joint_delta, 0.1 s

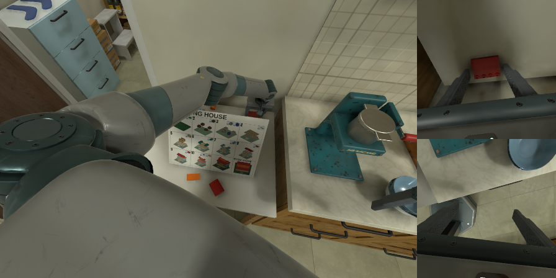R joints 122 65 -136 131 89 -69 61, 443 -361 310, 0 0 -100, 0 -100 0, 128. L joints 67 9 -101 37 69 -55 -113, 804 183 25, 26 13 -96, -45 89 0, 79. Torso joints 830. Base. Head 34 58. Camera 113 36 800, 43 30 -85, 56 -83 0

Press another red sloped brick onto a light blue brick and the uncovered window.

L496495501489500504495500 B500500500
